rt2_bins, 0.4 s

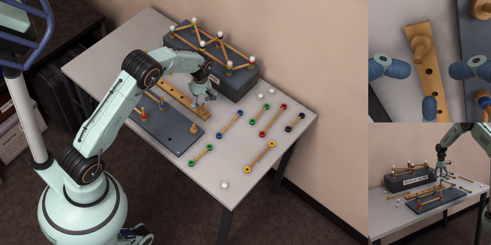R 568 3 111, 0 0 -100, -76 65 0, 46, tips 0 -31 133, 26 16 132, -27 15 132. Base. Camera -245 -716 1576, 39 39 -83, 70 -71 -1

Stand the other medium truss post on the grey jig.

0 137 119 76 127 128 121 173 128 128 128 128 128 128 128 128 128 128 128 128
